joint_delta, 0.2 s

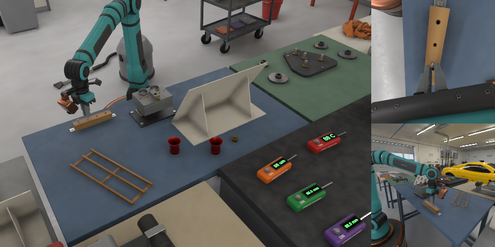R joints 26 -2 108 0 74 20, 566 -248 65, 0 0 -100, 72 69 0, 8. Base. Camera 1912 -6 1030, -77 12 -62, 16 99 0

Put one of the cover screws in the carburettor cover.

R476478478500544449492 B500500500
